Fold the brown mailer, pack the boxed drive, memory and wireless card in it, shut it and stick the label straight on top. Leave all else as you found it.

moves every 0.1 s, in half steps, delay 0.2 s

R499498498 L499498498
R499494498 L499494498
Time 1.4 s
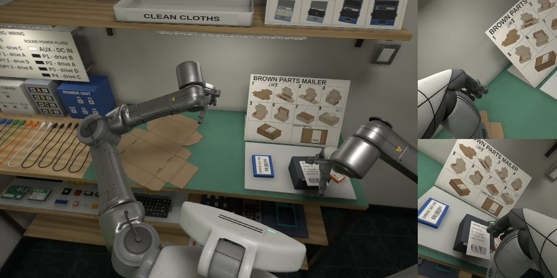C543 R586654374500600500534500594104t509490633i525612635m507613635r489613631e650625306 L498643442500600500466500406103t509510633i525388635m506387635r489387631e411632399

R499486498e499490503 L499486498e504488502
R499472498e501476502 L499472498e501474502
R501458497e501462502 L498458497e501462502
R500450496e499456503 L500448496e504456502
R498440497e498450504 L501440497e507450503
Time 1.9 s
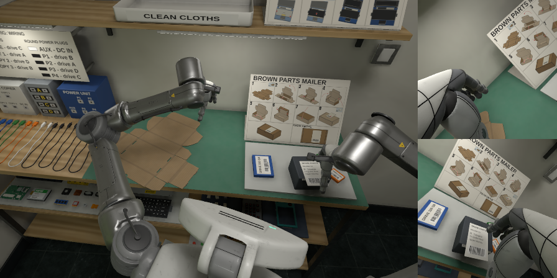C543 R586649374500600500534500594104t509490633i525612635m507613635r489613631e650620306 L497638442500600500467500406103t509510633i525388635m506387635r489387631e411627399

R499446498e498454504 L499446498e507454503
R499452498e499458503 L499452498e504458502
R499458498e501460502 L499456498e504460502
R499456498e499458503 L501454497e504458502
R499456498e499458503 L500454496e503458501
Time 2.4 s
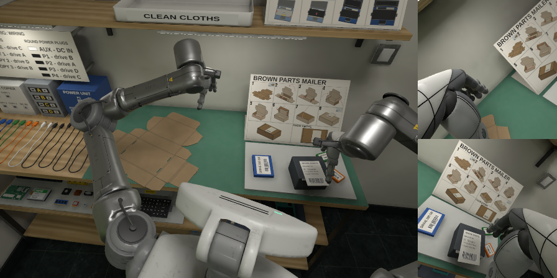C543 R586637374500600500534500594104t509490633i525612635m507613635r489613631e650610306 L498626442500600500467500406103t509510633i525388635m506387635r489387631e411617399

R501458497e501460502 L500458496e501460502
R500456496e501460502 L499458498e501460502
R498452497e499458503 L499454498e504458502
R499456498e499460503 L499454498e504460502
R499460498e499462503 L499458498e504462502
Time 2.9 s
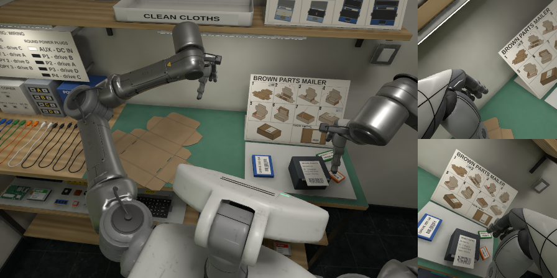C543 R586625374500600500534500594104t509490633i525612635m507613635r489613631e650596306 L498613442500600500467500406103t509510633i525388635m506387635r489387631e411603399

R499460498e499462503 L499460498e501462502
R499464498e501464502 L498464497e501464502
R499474498e501472502 L498474497e499472503
hold
hold
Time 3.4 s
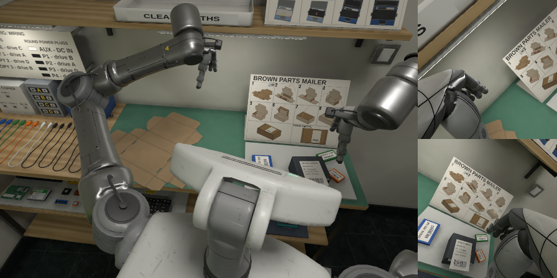C543 R586616374500600500534500594104t509490633i525612635m507613635r489613631e650586306 L497604442500600500466500406103t509510633i525388635m506387635r489387631e411594399

hold
hold
hold
B499501500
B496506503
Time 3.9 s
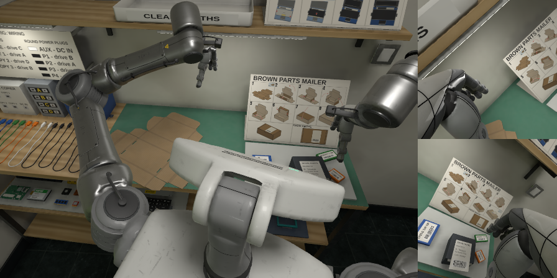C543 R586616374500600500534501594104t509490633i525612635m507613635r489613631e650586306 L498604442500600500467500406103t509510633i525388635m506387635r489387631e411593399

R498498497 B491515508
L493498497 B484525513
B477534517
B471542522
B466549526
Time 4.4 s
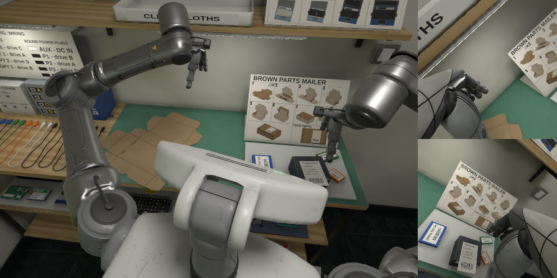C543 R573616374499600499530501595104t509490633i525612635m507613635r489613631e638586309 L482604440500600500470500405103t509510633i525388635m506387635r489387631e395593393

B463554528
B461556529
B461556529
B463555529
B465552527
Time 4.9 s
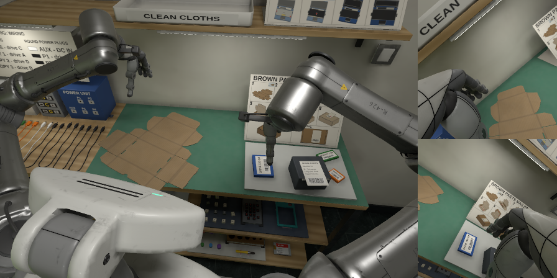C543 R530616371500600500521500598104t509490633i525612635m507613635r489613631e602586312 L433604427500600500479500402103t509510633i525388635m506387635r489387631e353593373

B468547524
B473540521
B479532517
B485522512
B492512506
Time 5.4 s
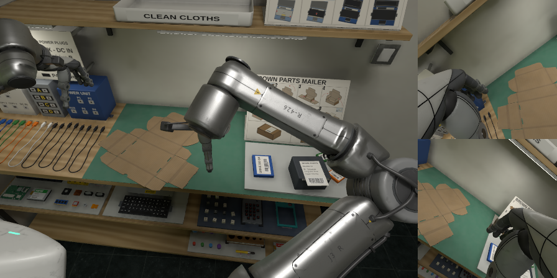C543 R495615366501600500513500599104t509490633i525612635m507613635r489613631e573586313 L393604414501600500487500401103t509510633i525388635m506387635r489387631e319593353

hold
hold
hold
hold
hold
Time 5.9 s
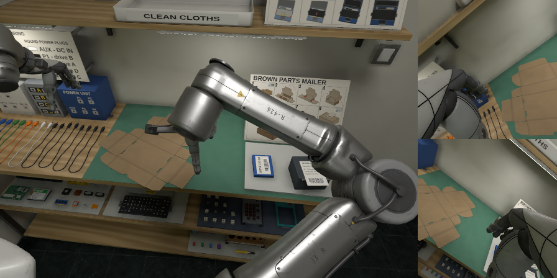C543 R492616366500600499512501599104t509490633i525612635m507613635r489613631e569586313 L390604412500600500488500401103t509510633i525388635m506387635r489387631e315593350

hold
hold
hold
hold
R494500494499500503500
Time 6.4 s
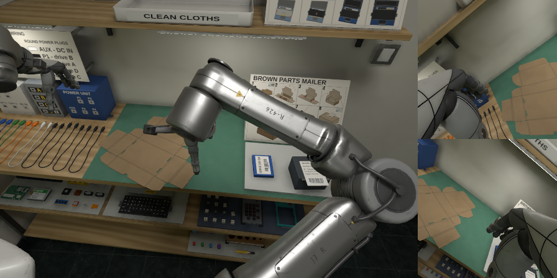C543 R491616365500600500512500599104t509490633i525612635m507613635r489613631e568586313 L389604412500600500488500401103t509510633i525388635m506387635r489387631e314593350

R485506491496500509500
R470516486491498520500e502514503
R454522479484498531500e503522505
R440526472479500542500e505526504
R427524463472502553500e505536504
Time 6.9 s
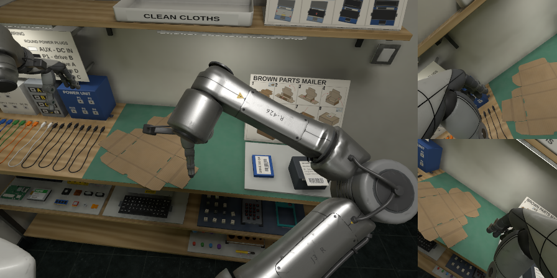C543 R485619362488599493510508599104t509490633i525612635m507613635r489613631e569588314 L389604412500600500488500401103t509510633i525388635m506387635r489387631e314593350

R417516457462506564500e507540503
R409502453452512575500e508548502
R405482453443520583500e510554501
R410462462432530587500e512564500
R423440479419538593500e511570495
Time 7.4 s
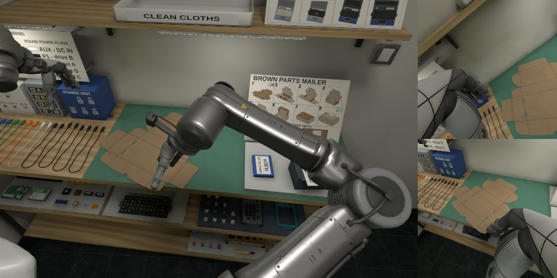C543 R461620351436569466503546589104t509490633i525612635m506613635r489613631e571598315 L389604412500600500488500401103t509510633i525388635m506387635r489387631e314593350

R443422507408544598500e513576490
R469412545395552601500e515578486
R502420586381560600500e513582480
R541446626371566599500e510588478
R577488657363570597500e511590469
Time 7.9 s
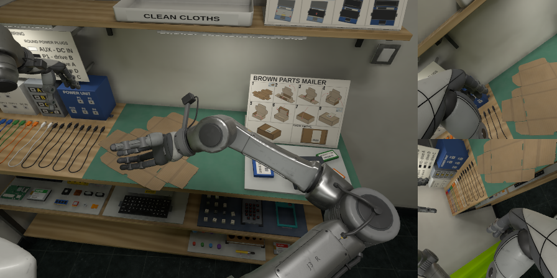C543 R448597358405470488468590531104t509490633i525612635m506613635r489613631e574615312 L389604412500600500488500401103t509510633i525388635m506387635r489387631e314593350

R609544675356574594500e509586466
R631606675351576593500
R640660656347578591500
R631698623346578589500e500548481
R607704582351576583500
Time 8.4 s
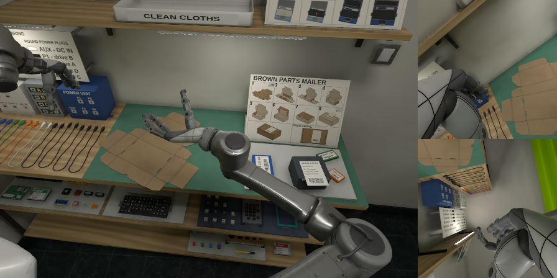C543 R478613405471470591408533482104t509490633i525612635m506613635r489613631e576633304 L389604412500600500488500401103t509510633i525388635m506387635r489387631e314593350

R573686542362574577500 L498498497
R542642514378572569500e485476540
R520598497395568558500e482454551
R507564489410566549500e480440555
R502542480424564540500e480438550
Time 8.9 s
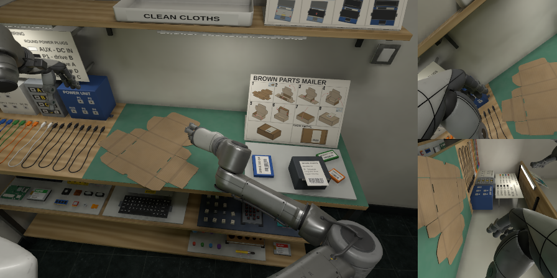C543 R497659416514573567413476544104t509490633i525612635m506613635r489613631e573632309 L389604412500600500488500401103t509510633i525388635m506387635r489387631e314593350

R501524476433562532500e479436546
R504514472442558524500e481440538
R504506472450554517500e478448537
R504502472458550512500e481454531
R505498474466544509500e483460522
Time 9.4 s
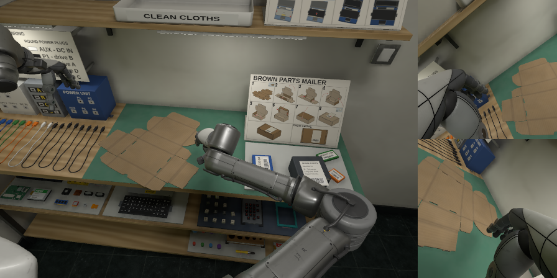C543 R498668408509599508456496590104t509490633i525612635m506613635r489613631e569617319 L389604412500600500488500401103t509510633i525388635m506387635r489387631e315593350

R505496478474536504500e486468518
R504498481480526503500e488474515
R503498486487518501500
R503494493493510500500
hold
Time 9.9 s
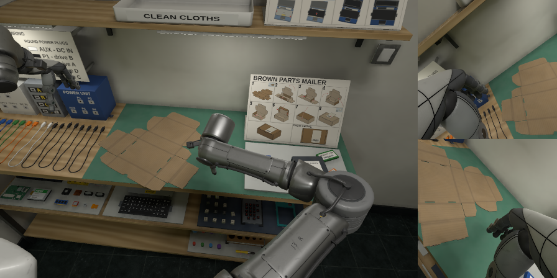C543 R499668402503599484484516597104t509490633i525612635m506613635r489613631e567609322 L389604412500600500488500401103t509510633i525388635m506387635r489387631e314593350

hold
R501498497500500500500
hold
L501508497
L504544500498506501500
R499498498 L508580502494510501500
L510598501491512501500
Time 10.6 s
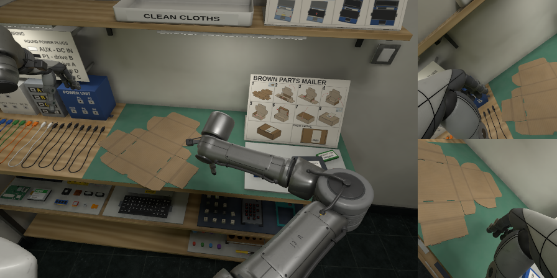C543 R499667401502598483485517597104t509490633i525612635m506613635r489613631e566609323 L390607412500600499487499401103t509510633i525388635m506387635r489387631e314595350

L512600500491512501500
L512600500492512503500
L513602499492512503500
L512600500494512501500
L510600501494512501500e501548502
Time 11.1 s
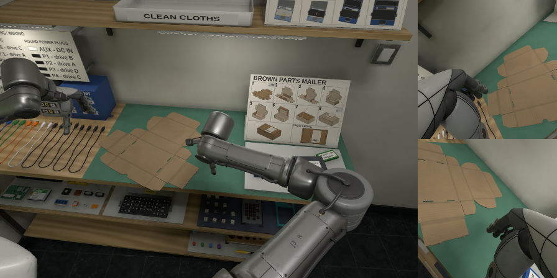C543 R499667401502598483485517597104t509490633i525612635m506613635r489613631e566609323 L393634412497600492476491403103t509510633i525388635m506387635r489387631e313608351

L510600501493512500500
L512600500491512501500
L512600500492510503500
L512590500494510501500
L507556500
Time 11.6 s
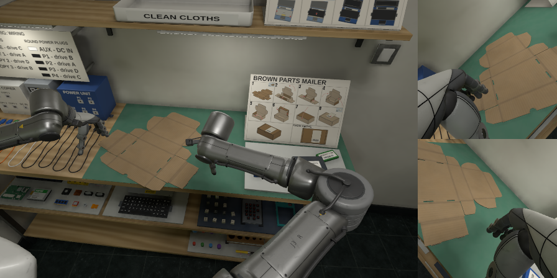C543 R499667401503598483485517597104t509490633i525612635m506613635r489613631e566609323 L395660413494599485467484407103t509510633i525388635m506387635r489387631e313621352

hold
hold
hold
hold
hold
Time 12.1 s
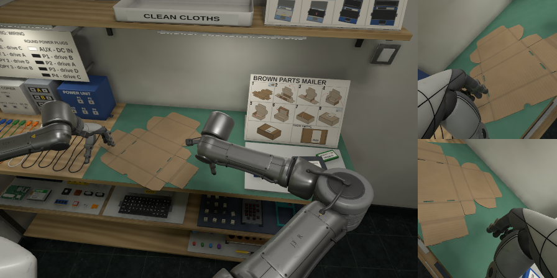C543 R499667401502598483485517597104t509490633i525612635m506613635r489613631e566609323 L396667413494598484464483408103t509510633i525388635m506387635r489387631e314625352

L500496496
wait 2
L499498498
hold
Li500499500
Lt502485504i501493497m500495500r500499500
Lt507453504i502476488m500485497r499490497
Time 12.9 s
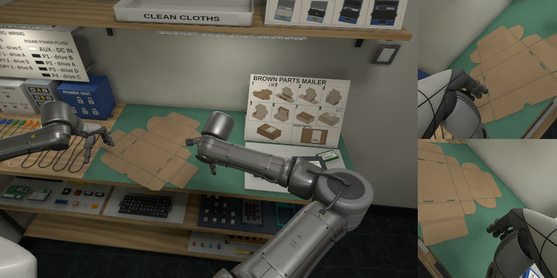C543 R499668401502598483485517597104t509490633i525612635m506613635r489613631e566609323 L396667413494598484464483408103t509510633i525387635m506387635r489387631e314625352

Lt514418492i503467480m499469492r497482493
Lt518406470i503464472m498460482r494466482
Lt515429464i502478480m498465479r494470480
Lm499483487r496482486
Lt503487488m500495495r498493493
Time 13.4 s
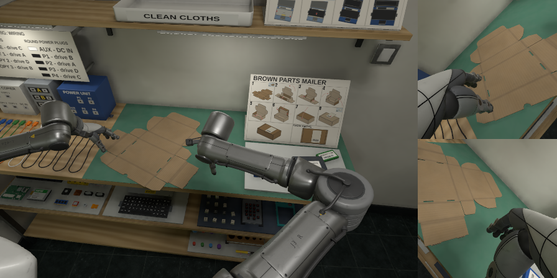C543 R499668401502598483485517597104t509490633i525612635m506613635r489613631e566609323 L396667413494598484464483408046t527410615i528351612m505344619r483354615e314625352

Lt500499498i501501500m500513510r499501501
Lt499505501i502513511m500564522r501529518
Lt498510500i503519515m501609492r505588513
Lt498515500i503521514m501599447r508607469
Lt498511499i501517508m502553439r506575439
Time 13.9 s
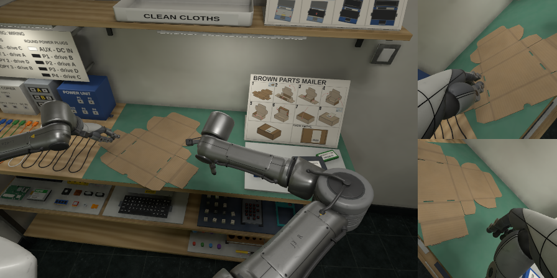C543 R499668401502598483485517597104t509490633i525612635m506613635r489613631e566609323 L396667413494598484464483408000t529401603i530364622m504405635r483384629e314625352

Lt499508500i500511504r503527446
Lt500503498i500503500
Lt500502499r500500493
Ri500501500 Lt500501499i501497498m500500497r500499495
Rt502515504i501507497m500504500r500501500 Lt500501500
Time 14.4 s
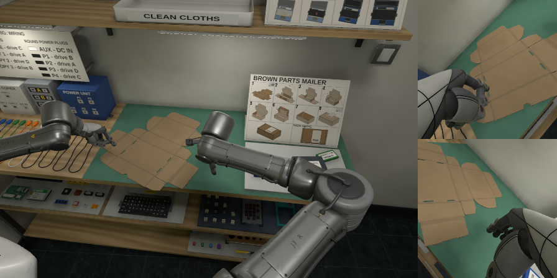C543 R499667401502598483485517597104t509490633i525612635m506613635r489613631e566609323 L396667413494598484464483408000t527414603i530385634m505458576r489461567e314625352

Rt507547504i502524488m500515497r499510497
Rt514582492i503533480m499532492r497518493 Lt500500499m501500497
Rt518594470i503536472m498541482r494534481
Rt515572463m498535479r494530480
Ri501512488r496518487 Lm500500497
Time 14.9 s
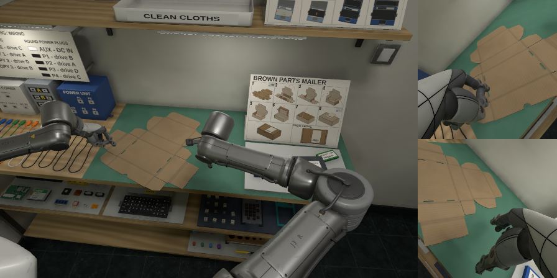C543 R499668401502598483485517597061t522566629i528642618m506645627r486633624e566609323 L396667413494598484464483408000t527415603i531386634m506457574r489460564e314625352

Rm500509491r498506495
Rt501502497i501498501m500491508r499498502
Rt499494503i502484513m500437525r502465519
Rt498487502i503480516m501389499r506409509 Lm500500497
Rt497484500i503479514m501396451r508395463
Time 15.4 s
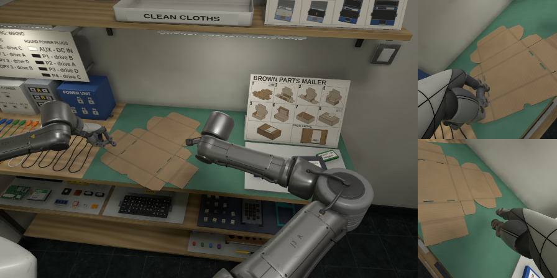C543 R499667401502598483485517597027t530603602i529646614m505646626r482643617e566609323 L396667413494598484464483408000t527415603i531386634m505457572r489460564e314625352

Rt498486499i501482509m499443434r505429435
Rt499494499i500489504m500487461r502477449 Lm501499498
Rt499496501i500493502m501499490r500499482
Rt500498502i500502499m501500497r500501494
R497502502t500499500i501503498 L501500506m500500499
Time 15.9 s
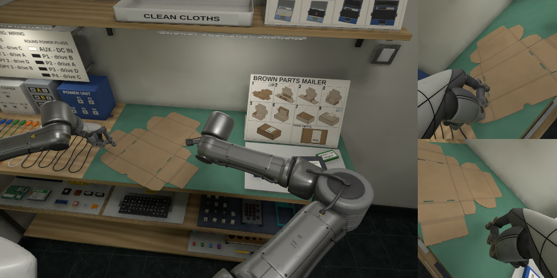C543 R499667401502598483485517597000t527586603i530615634m505543575r489539568e566609323 L396667413494598484464483408000t527415603i531386634m506456570r489460564e314625352

R488512519t500500499r500501496 L508512535
R480524536 L515526566
R476532545t500500499i500504498 L517534584
R475534546 L518534585
R474532545m500500497 L517532584
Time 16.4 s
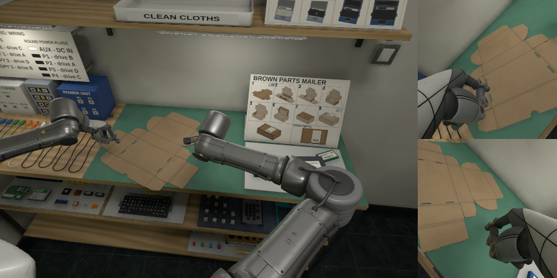C543 R496672408502598482485518597000t527585603i531614634m506543574r489541563e562612328 L399672425494598483464482408000t527415603i531386634m506456570r489460564e321628357

R474530542 L517530581e567510536
R475530544 L516530582
R476532545 L517530584
R475532546m500500497 L517532584503502501500
R474532545 L517532584
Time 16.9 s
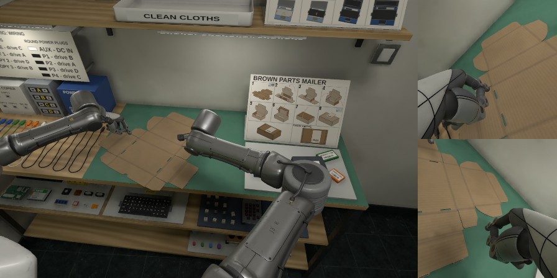C543 R489681420502598482485518597000t527585603i530614634m505543573r489541563e552619338 L403680447494598482464481409000t527415603i531386634m506456570r489460564e338630365

R475532544 L519532583
R476532541 L517530581
R482532532m501500498 L514532564
R489534524e465520519 L510534543
R496536512e478522509 L505536520
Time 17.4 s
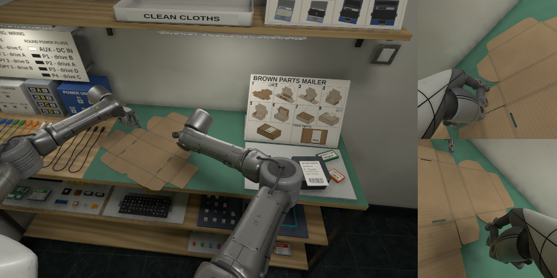C543 R483689432502598482485518597000t527585603i530614634m505543571r489541563e541625345 L408689468494598482463481409000t527415603i531386634m506456570r489460564e367630372

R498532504m500500498e484522505 L500532504
R499522498e487518506 L498520497
hold
Ri501504497 Li500496497
Ri501505497 Li500495497
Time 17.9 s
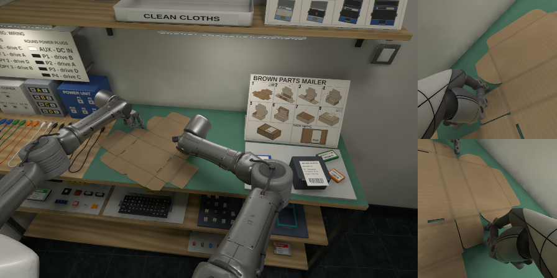C543 R483696434502598483485517597000t527585603i530614634m506543570r489541563e538628346 L409696472494598483463482409000t527415603i531386634m506456570r489460564e381631372

Ri501505496 Li501494496
Li501494496
Ri501504496 Li501494495
R500496496i501502498 Li501493494
Ri500500501 Li501493494
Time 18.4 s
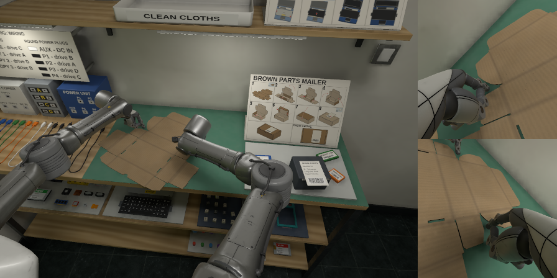C543 R483696434502598483485517597000t527585602i531619630m506543570r489541563e538628346 L409696472494598484463483409000t527415602i531383633m506456570r489460564e381631372

Ri500499501 Li500496497
Li499502502
Li499504503
R499500498 L498498489i500504503
R499502498 L498500489
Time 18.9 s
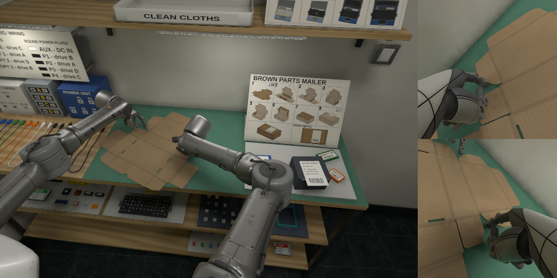C543 R483696434502598483485517597000t527585602i531619631m506543570r489541563e539628346 L409696472493598483463482409000t527415602i531379630m506456570r489460564e381631372

R498502497 L498500489
hold
R499500498
hold
hold
R499500498
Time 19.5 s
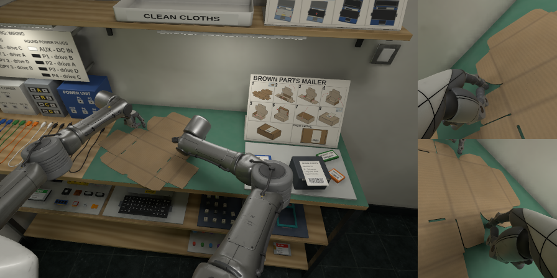C543 R483697434502599483485517597000t527585602i531619631m506543570r489541563e538628346 L409696472494599484463483409000t527415602i531381631m506456570r489460564e382631372

R499504498 L499500487
hold
R501504497
Li500501500
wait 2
R499502494i499500501 L496500486
R496498490 L494500483
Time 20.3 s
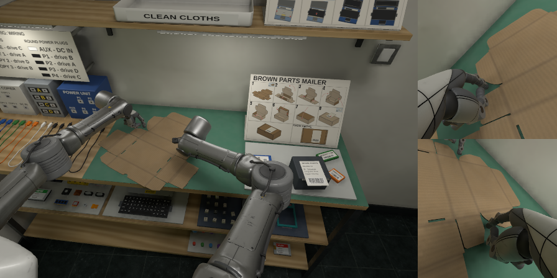C543 R483697434502599484485516598000t527585602i531618631m506543570r489541563e539629346 L409696472494599484463483409000t527415602i531381631m506456570r489460564e382631372

R498496485 L491498466i500502501
R502496480 L489498445
R506496475 L485498431e390520482
R509496473i501499500 L488498427
R512498474 L491498428i500502501
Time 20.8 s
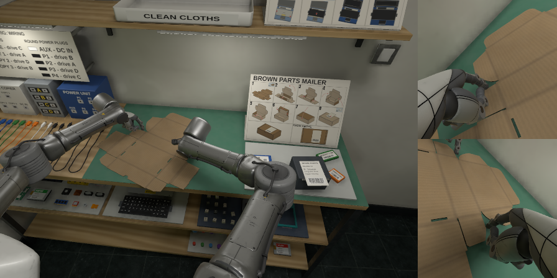C543 R483697430503599483485517597000t527585602i530619632m506543570r489541563e541628344 L407696463493599485464483408000t527415602i531381631m506456570r489460564e359636370

R512500474 L493500429
R510498475 L493502429
R506498472 L492500427
R506498472 L492500427
R506500472 L494500426
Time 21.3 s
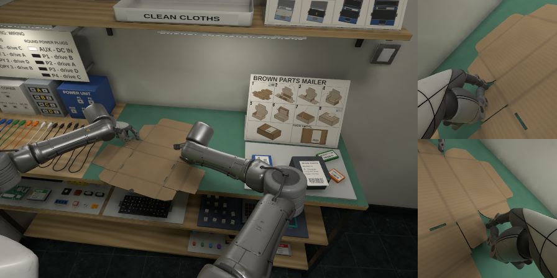C543 R485696424503599483485517597000t527585602i531619631m506543570r489541563e547628340 L405696446493599485464484408000t527415602i531382631m506456570r489460564e339640363

R506500475 L495500432
R505498478 L496500441
R503498482 L495500451
R502500485 L499500461
R503500489 L497500473
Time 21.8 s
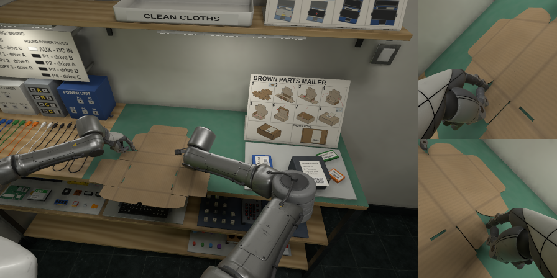C543 R487696418502599483485517597000t527585602i531619631m506543570r489541563e551629337 L404696430494599485464483408000t527415602i531382631m506456570r489460564e329642357

Re496496505 Li501501500
Le502492503
hold
hold
R499492498i499500500 L501494497
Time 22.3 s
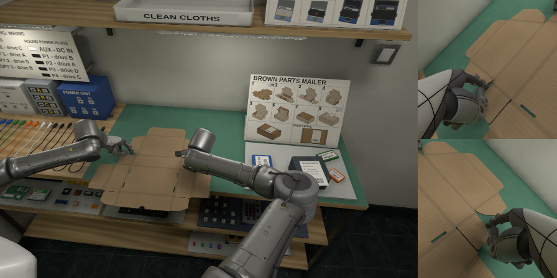C543 R487697417503599483485517597000t527585602i531619631m506543570r489541563e551628337 L404696427494599484464483408000t527415602i531382631m506456570r489460564e327641356

R504464502 L505460497500500500500i500501500
R508438505501496502500 L512430493
R517444504506484506500 L535440469506496499500i500499500
R525472503511472510500 L557476441511490498500i500499500
R533494503512466511500i501500500 L572502422512488497500
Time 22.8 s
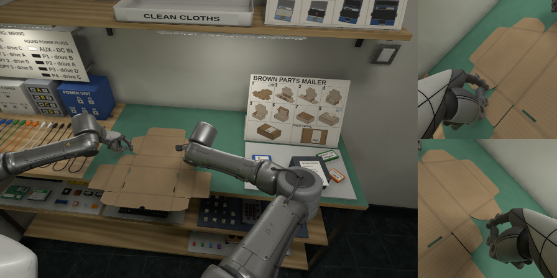C543 R488688418502599485481515597000t527585602i531619631m506543570r489541563e554623336 L407687425495599486464485408000t527415602i531382631m506456570r489460564e327638358

R535502504512466511500 L577510419512488497500
R535504504512466511500 L577514416512488497500
R533504503512466511500 L577514416512488497500
R533502503513466513500e517494482 L577514416512488497500e557544509
R533502503513466513500 L577514416512488497500
